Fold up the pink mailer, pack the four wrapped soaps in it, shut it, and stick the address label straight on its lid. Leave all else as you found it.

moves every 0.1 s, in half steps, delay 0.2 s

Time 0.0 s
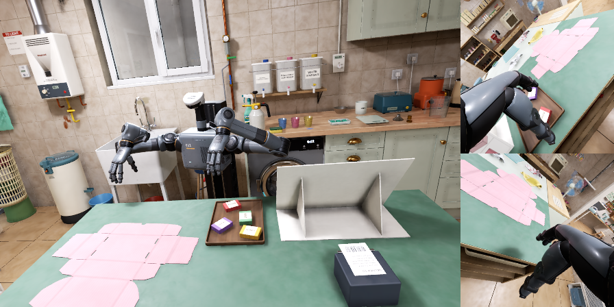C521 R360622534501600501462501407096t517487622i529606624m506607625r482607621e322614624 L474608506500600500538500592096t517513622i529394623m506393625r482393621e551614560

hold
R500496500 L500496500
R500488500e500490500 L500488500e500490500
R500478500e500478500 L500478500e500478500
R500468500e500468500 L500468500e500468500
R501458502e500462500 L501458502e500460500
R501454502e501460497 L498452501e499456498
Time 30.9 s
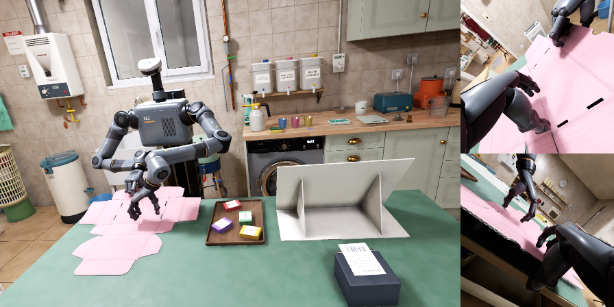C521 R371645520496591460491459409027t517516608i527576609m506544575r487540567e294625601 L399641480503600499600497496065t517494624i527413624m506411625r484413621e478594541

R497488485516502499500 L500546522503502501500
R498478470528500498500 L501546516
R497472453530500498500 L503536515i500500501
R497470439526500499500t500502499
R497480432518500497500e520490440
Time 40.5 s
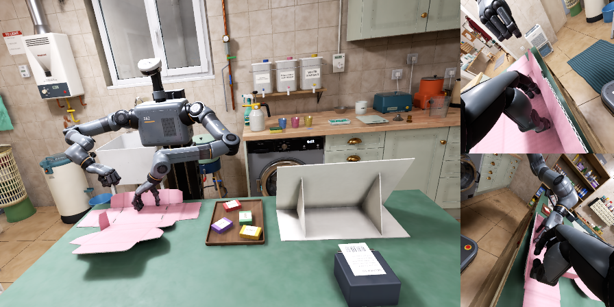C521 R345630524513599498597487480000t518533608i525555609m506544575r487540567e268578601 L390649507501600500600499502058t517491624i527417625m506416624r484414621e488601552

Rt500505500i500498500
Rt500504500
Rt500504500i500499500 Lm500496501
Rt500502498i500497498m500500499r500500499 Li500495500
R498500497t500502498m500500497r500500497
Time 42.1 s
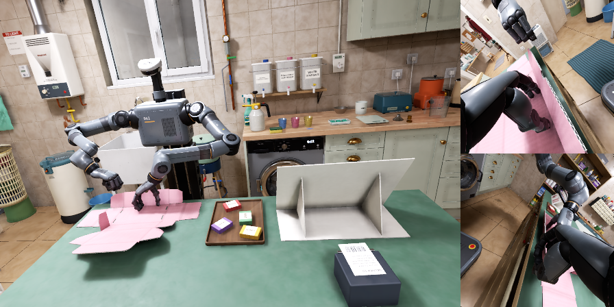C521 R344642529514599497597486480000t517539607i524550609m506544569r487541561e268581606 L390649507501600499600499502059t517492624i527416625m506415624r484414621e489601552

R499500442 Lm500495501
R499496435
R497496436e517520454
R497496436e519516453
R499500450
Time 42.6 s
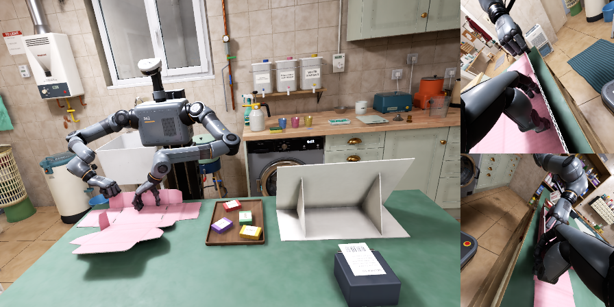C521 R344644516514599497597486480000t517539607i524550608m506544569r487541561e271589596 L390649507501600499600499502061t517492624i527414625m506414625r484414621e488601552

R500502471i500499499
Li500499500
hold
Rt500502499 Li500500499m500498502
R506504484501498502500i500501500
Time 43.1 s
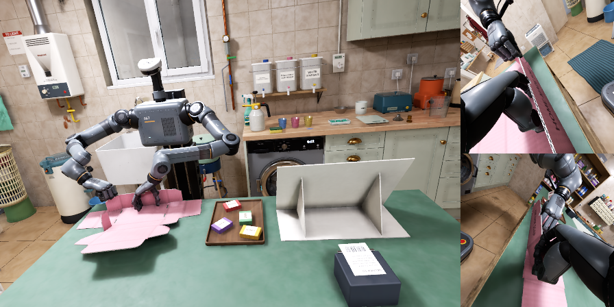C521 R344643510514599497597485481000t517539607i524549608m506545569r487541561e273590591 L390649506501600500600499503062t517492624i527412625m506414624r484414621e488601552

R519504468501492502500 Li500501500
R531502467502490499500
R537500479501494494500 Lm500498502
R542500498500496490500 Li500500499m500498502
R547502511498498487500
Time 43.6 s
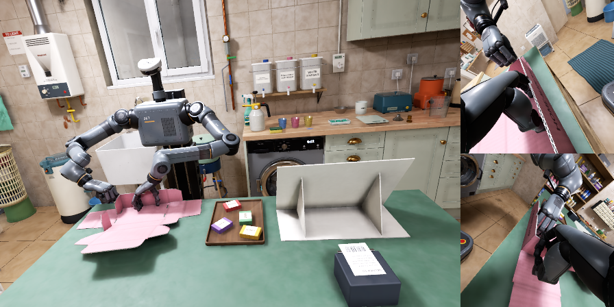C521 R348643505515599497598484487000t516539607i524550608m506544569r487541561e277593586 L390649506501600500600499503061t517492624i527414625m506414624r484414621e488601552

R546508517498500487500
R543516516500500490500i500499499 Li500501501
R539522517 Li500501501
R535522522500500500500
R518500509501500509500 Lm500498502
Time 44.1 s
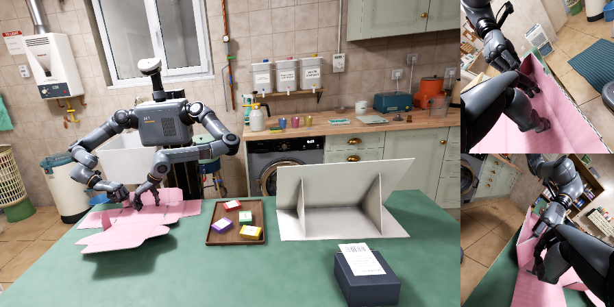C521 R361644508525597497596475488000t516539607i524550608m506544569r487541561e279598585 L390649506501600499600499503061t517492624i527414624m506415624r484414621e488601552

R496462481501500519500i500499500
R480442468501502519500e497460468
R474446479t501499500i500502500m500500503r500499503e491462484 Li500501500
R473452492501500504500t501495500i501507500m500500505r500499505
R472456498t501494500i501509500m500500505r500499505
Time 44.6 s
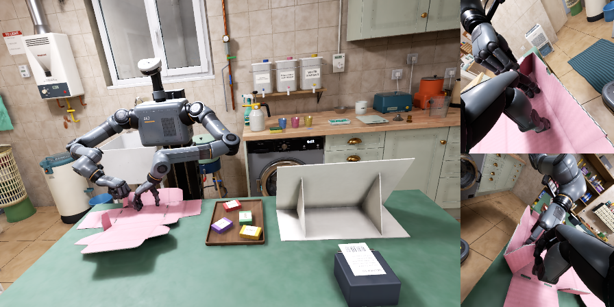C521 R360637507514599498598485487000t516539607i524551608m506544569r487541562e279593580 L390649506501600499600499502061t517492624i527415625m506415625r484414621e488601552

R471462496500500500500i501507501
R471472496501504497500t500496501i500505501 Li500501500
R468484496501506494500t500496500i500504500m500500501
R467494494500508493500t500496500i500504500
R464500493498510494500t500496500i500504500
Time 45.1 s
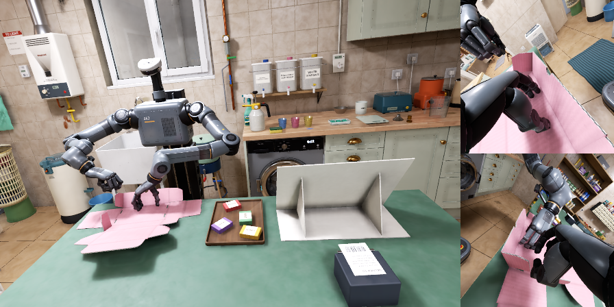C521 R353628506515599497598485486003t517533608i525560609m506544574r487540566e276588582 L390649506501600499600499502060t517492624i527415625m506415625r484414621e488601552

R463502492498512494500t500496500i500504500 Li500501500
R463500492500512493500t500495500i500504500
R464500491500512493500t500495500i500504500
R458504492498512494500t500495500i500504500
R451506495497516492500t500496500i500504500
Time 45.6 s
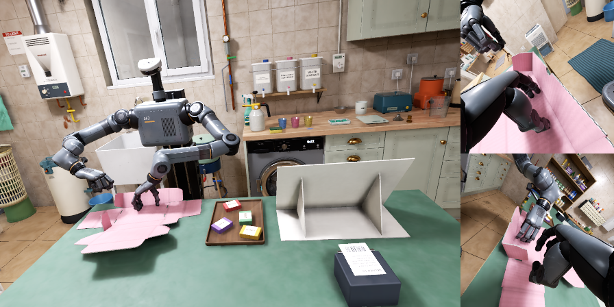C521 R343627504521598494594478475013t517526607i526567609m506544575r487540566e273587590 L389649506501600499600499503060t517492624i527415625m506415625r484414621e488601552

R441508499498520489500t500495500i500505500
R429512503496524488500i500504500e481480557
R420516504494528487500t500495500i500505500
R416516505493528486500
R435512504495522489500i500503500
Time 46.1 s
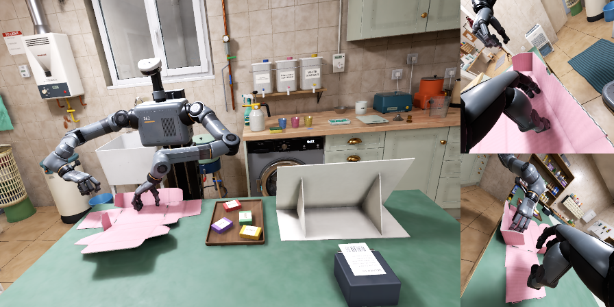C521 R328629505528595487586469460022t517520607i526573609m506544575r487540566e269584601 L389649506501600499600499502060t517492624i527415625m506415625r484414621e488601552

R470506499
R493502497 Lm500497501
hold
hold
hold
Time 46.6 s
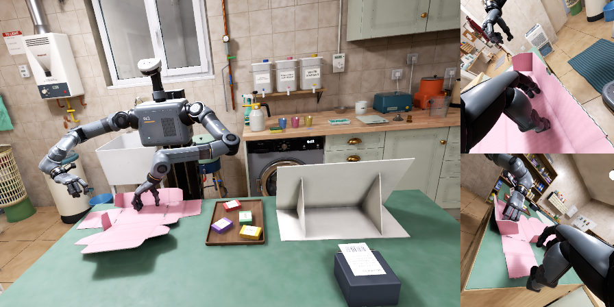C521 R317631505531593480578463451027t517517607i527576609m506544575r487540566e268583610 L390649506501600499600499503060t517492624i527415625m506415624r484414621e488601552

hold
R502502499
R504502499
Lm500498502
hold
hold
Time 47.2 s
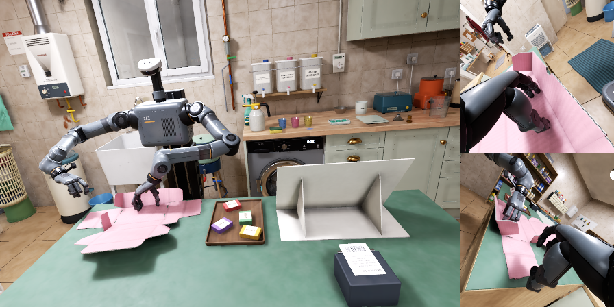C521 R318631505531593480579463451027t517517607i527576609m506544575r487540566e268583610 L390649506501600499600499503060t517492624i527415625m506414624r484414621e488601552

L505490489503500493500
L507464471503498493500e494472477
L506450438501492497500m500501500
L507454415501488497500i500499500m500502499
L503468403501490497500
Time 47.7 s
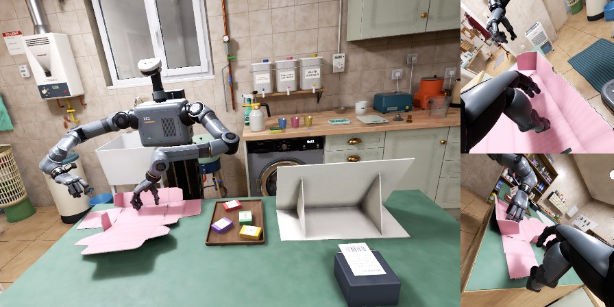C521 R318631505531593480579463451027t517517607i527576609m506544575r487540566e268583610 L390644502503600500600497504061t517492624i527416625m506412626r484414621e488599550

L500480398m500501499
L499488396500498500500
L499496401
L499522425
L500550454
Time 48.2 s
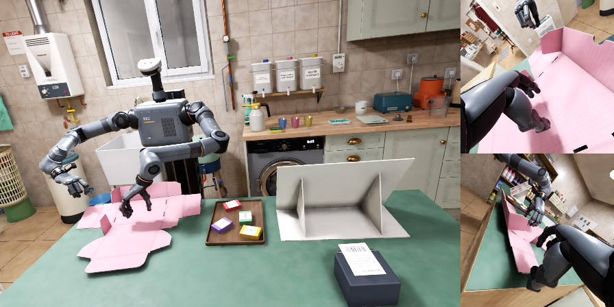C521 R317631505531593480579463451027t517517607i527576609m506544575r487540566e268583610 L390637473503600501599496510060t517492624i527415625m506415625r484414621e472592538

L500560476
L500554486
R500500500 L501532494
L502512499
hold
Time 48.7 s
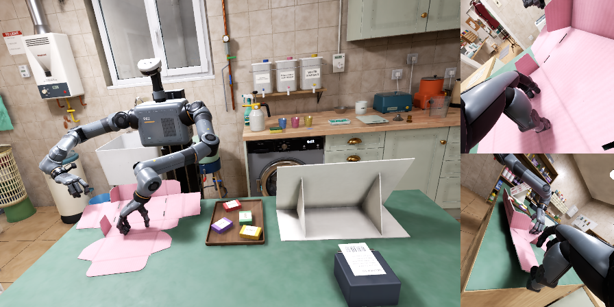C521 R318631505531593480579463451027t517517607i527576609m506544575r487540566e268583610 L390648466503600501599497510060t517492624i527415625m506416624r484414621e464595537

hold
R502532499502500499500
R503562501
R503574501 Lm500499501
R506568498e508526494
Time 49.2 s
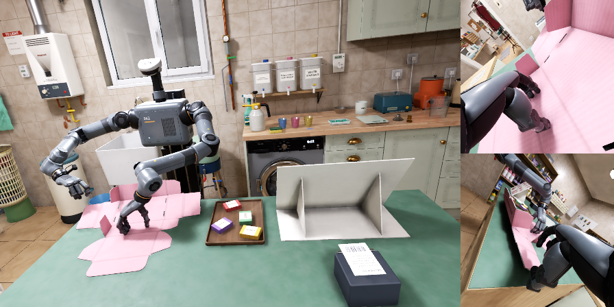C521 R318635506532593480579463451027t517517607i527576609m506544575r487540566e268585610 L390648466502600500599498510060t517492624i527415625m506415624r484414621e464595537

R524546489e509520484 Lm500498501
R540520477 L503508501
R546510471 L505486507
R543508475 L506464520501498497500
R527504486500502500500 L515458546
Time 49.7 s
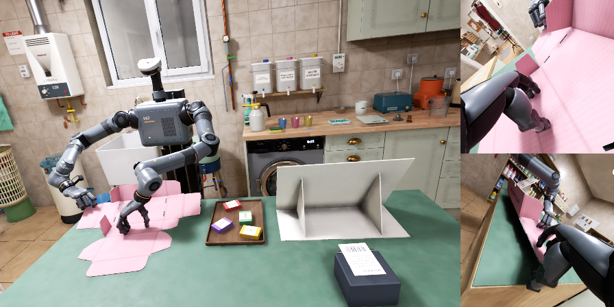C521 R324648503532593480578462451027t517517607i527576609m506544575r487540566e271592607 L390648466503600500599497510060t517492624i527415625m506415625r484414621e464595537

L526470572m500501500e575498528
L533486579e577500534
L533500572
L527516557
L522528538
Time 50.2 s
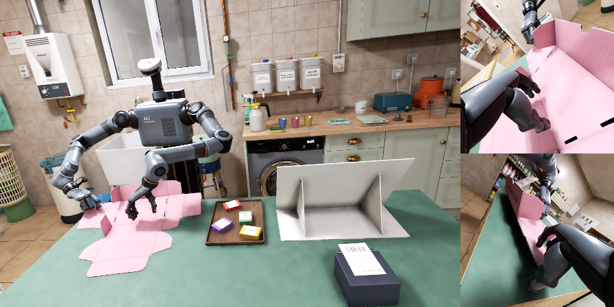C521 R329648500532593480578463450027t517517607i527576609m506544575r487540566e272595603 L397641483504600500599496511060t517492624i527415625m506415625r484414621e483595544

L513540523
R500500500 L506544508
L502532503i500501500
Lm500499500
hold
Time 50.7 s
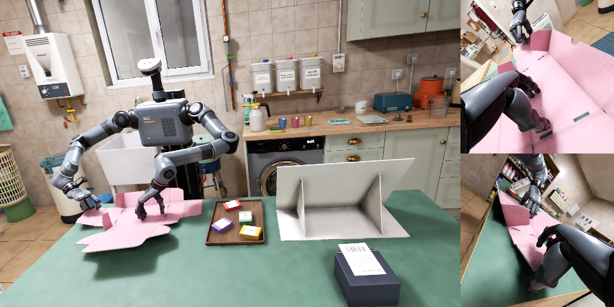C521 R328648500532593480578462450027t517517607i527576609m506544575r487540566e272595603 L400648488503600500599497511060t517492624i527415625m506416624r484414621e487598549

hold
R512472489502486503500t500499501
R525442483505472507500t500500501i500499500
R535432481504468509500 Lm500498501
R543438485504468509500t500501500
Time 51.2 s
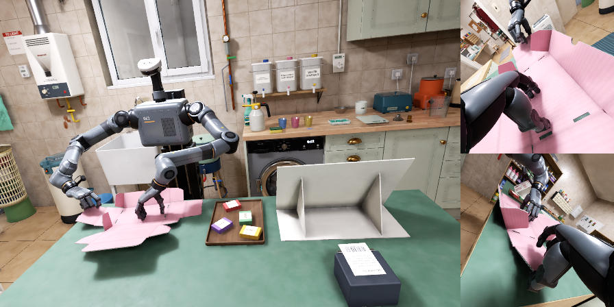C521 R331642499531594485584465458028t517516608i527576609m506544575r487540566e273594598 L400649488502600500599498511060t517492624i527415624m506416624r484414621e487598549

R548440491505470511500t500504499i500498499m500500499e514478439
R554442494504472512500t500501499i500498500m500499500 Li500501501
R560448495504474512500t500505499i500496499m500500499 Lm500497501
R565456496502476511500t500509498i499492498m500500497r500500497
R569466494502478511500t501516496i499487495m500500497 L503516501m500497501
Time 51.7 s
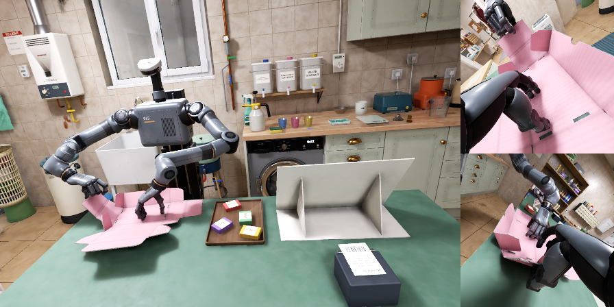C521 R344627497524597496595475482025t517517608i526573609m506543575r487540566e277589582 L400648488502600500599498511060t517492624i527415625m506416624r484414621e487598549

R573474496501482509500t501516496i499487495m500500497r500500497
R574484498501490509500t501512496m500500497r500500497
R576494501500498507500t501506499i500494499m500500497r500500497 Li500501500
R572512502t499491503i501509506m500500504r500500504e524502471
R563528503500500500500t499489504i501506506
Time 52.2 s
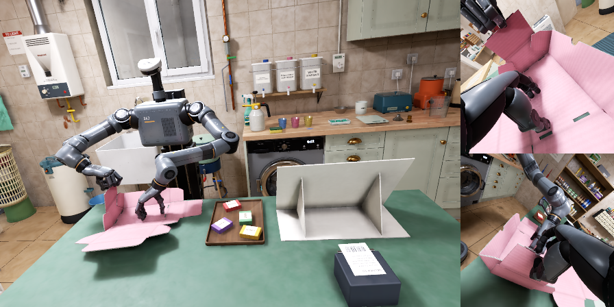C521 R361620497517599500598483494000t518534604i525559603m506544570r487540562e284588570 L400648488502600500599498511060t517492624i527415625m506416625r484414621e487598549

R553544502i501507504 Lm500497501
R546554500i500500501
R533564499t500503500i500497499m500500499r500500499 Lm500496501
R516560499t500505500m500500498r500500498
R499516498t500504500i500495497m500500497r500500497
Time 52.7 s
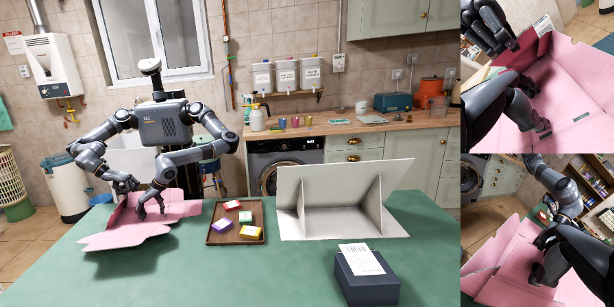C521 R377630497516599500599484494013t517524607i526565609m506544575r487540567e290592565 L400648488502600500599498511060t517492624i527415625m506416625r484414621e487598549

R482470498t500501502 Li500502500
R465446495t500499502i500495498m500500499r500500499
R455444495t500497501i500502500m500500502r500500502
R448446495t500495502i501506502m500500503r500500503
R447450493t500496501m500500503 Li500502500
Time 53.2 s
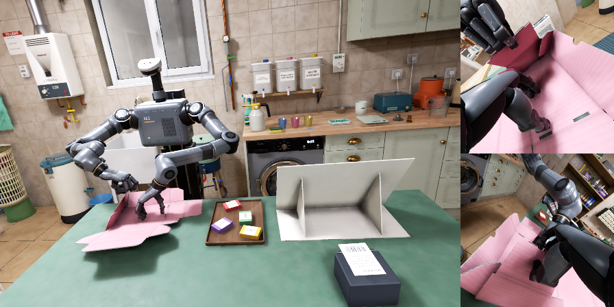C521 R372625497516599499599484494008t517529606i525562608m506544572r487540564e288591566 L400648488502600500599498511060t517492624i527415625m506416624r484414621e488598549

R453454491501500502500t500495501i501505501 Lm500495501
R464458491502500503500t500497500e490470500
R484466484502498506500t500496500i500504500
R502476479501496509500t500498500
R514480478500496510500t500496500i500504500
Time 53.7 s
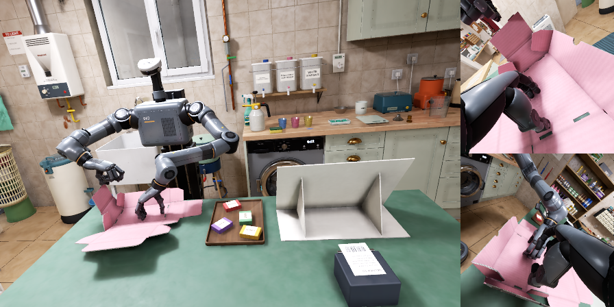C521 R361612495513599500599487495018t517522608i526570609m506544575r487540567e285584567 L400648488502600499599498511060t517492624i527415625m506416624r484414621e487598549

R512482479500496510500i500503500
R505490487t500498500 Lm500494501
hold
R501502497
Li500503500
